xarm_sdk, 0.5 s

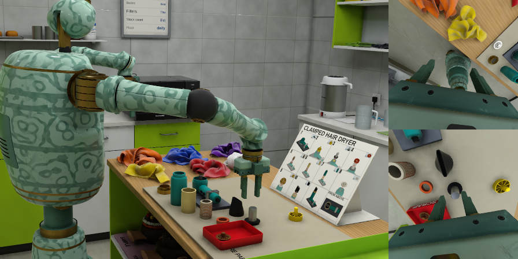R 523 -389 109, 0 -1 -100, 99 -16 0, 38. L 375 270 286, 0 0 -100, 26 -96 0, 86. Base. Camera -486 -1582 647, 54 82 -21, 84 -54 3
right.set_servo_cartesian([522.7, -389.2, 109.3, 179.8, 0.6, 80.6])
right.set_gripper_position(297)
left.set_servo_cartesian([375.2, 269.9, 286.3, -180.0, 0.2, 15.3])
left.set_gripper_position(661)
base.move(0.0, 0.0, 0.0)

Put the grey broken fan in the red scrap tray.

right.set_servo_cartesian([521.5, -276.0, 159.6, 180.2, 0.6, 80.6])
right.set_gripper_position(254)
left.set_servo_cartesian([375.6, 270.3, 286.0, -180.0, 0.2, 15.3])
base.move(-0.1, -0.1, 0.0)
